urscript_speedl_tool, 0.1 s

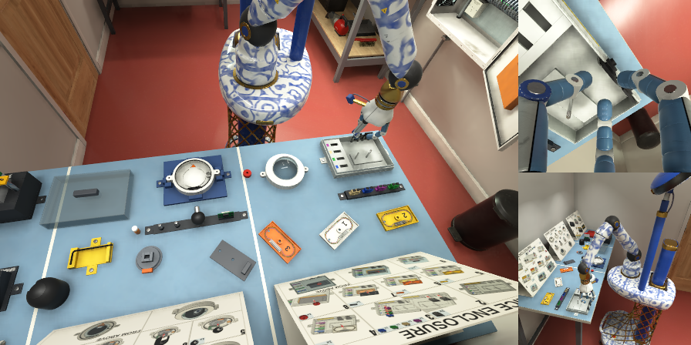R 385 630 586, 0 99 13, 84 -7 55, 32, tips 0 -24 147, 21 12 146, -21 12 146. Base. Camera 1542, 5 84 55, 100 -6 0

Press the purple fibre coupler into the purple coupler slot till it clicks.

speedl(in_tool([-0.127, -0.022, -0.063, 0.04, -0.06, 1.41]), a=5)
rq_move(196)
set_thumb([0.000, 0.000, 0.000])
set_index([0.000, 0.000, 0.000])
set_middle([0.000, 0.000, 0.000])
set_base([0.000, 0.000, 0.00])
